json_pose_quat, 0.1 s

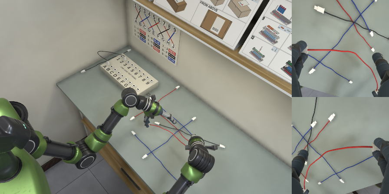R 653 -123 143, 27 17 -95, -60 -74 -31, 121, tips 0 -70 145, 12 68 146, -12 68 147. L 651 100 141, 28 -21 -94, 59 -73 34, 122, tips 0 70 146, 12 -69 147, -12 -69 147. Base. Camera 98 -423 1218, 43 49 -76, 75 -66 0
{"right": {"position": [0.653, -0.123, 0.143], "rotation": [0.130, -0.927, 0.336, -0.101], "gripper": 0.121, "thumb": [0.000, -0.070, 0.145], "index": [0.012, 0.068, 0.146], "middle": [-0.012, 0.068, 0.147]}, "left": {"position": [0.651, 0.100, 0.141], "rotation": [0.146, 0.926, 0.334, 0.098], "gripper": 0.122, "thumb": [0.000, 0.070, 0.146], "index": [0.012, -0.069, 0.147], "middle": [-0.012, -0.069, 0.147]}, "base": [0.000, 0.000, 0.000]}

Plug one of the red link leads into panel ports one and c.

{"right": {"position": [0.662, -0.123, 0.161], "rotation": [0.194, -0.864, 0.449, -0.118], "gripper": 0.122, "index": [0.012, 0.069, 0.146], "middle": [-0.012, 0.069, 0.146]}, "left": {"position": [0.661, 0.117, 0.158], "rotation": [0.200, 0.867, 0.442, 0.116], "thumb": [0.000, 0.071, 0.145], "index": [0.012, -0.069, 0.146]}}
